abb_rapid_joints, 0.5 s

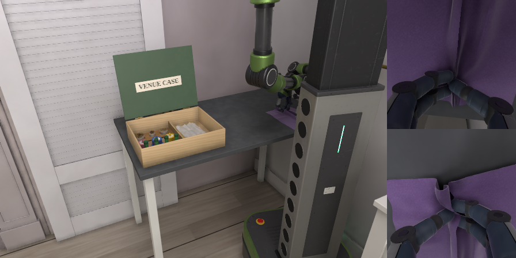R joints -13 3 73 39 -82 78, 432 -69 15, 1 -2 -100, 30 -95 2, 0, tips 0 -5 142, 12 7 144, -12 7 144. L joints -56 -5 82 17 -41 152, 284 -115 14, 0 2 -100, 28 -96 -2, 0, tips 0 5 142, 12 -6 144, -12 -6 144. Torso joints 788. Base. Camera -1005 655 715, 88 -12 -46, -16 -99 -4
T_ROB_R: MoveAbsJ [-13.4,3.0,73.3,39.2,-81.8,78.0], vmax, fine, tool0;
T_ROB_R: g_MoveTo 0.0;
T_ROB_R: Set_thumb [0.0,-4.7,142.1];
T_ROB_R: Set_index [11.5,6.7,144.1];
T_ROB_R: Set_middle [-11.5,7.0,144.3];
T_ROB_L: MoveAbsJ [-55.8,-5.2,82.2,17.3,-40.6,152.4], vmax, fine, tool0;
T_ROB_L: g_MoveTo 0.0;
T_ROB_L: Set_thumb [0.0,5.2,141.7];
T_ROB_L: Set_index [11.5,-6.3,143.9];
T_ROB_L: Set_middle [-11.5,-6.4,143.9];
Set_torso [787.8];
Set_base [0.0,0.0,0.0];

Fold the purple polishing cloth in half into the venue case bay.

T_ROB_R: MoveAbsJ [-13.2,2.1,77.8,39.4,-85.0,80.4], vmax, fine, tool0;
T_ROB_R: Set_thumb [0.0,17.2,127.6];
T_ROB_R: Set_index [11.5,-12.2,134.5];
T_ROB_R: Set_middle [-11.5,-12.5,135.2];
T_ROB_L: MoveAbsJ [-56.0,-6.6,86.8,15.9,-42.8,155.1], vmax, fine, tool0;
T_ROB_L: Set_thumb [0.0,-15.4,128.7];
T_ROB_L: Set_index [11.5,10.7,135.5];
T_ROB_L: Set_middle [-11.5,11.1,135.6];
Set_base [0.0,-0.2,0.0];
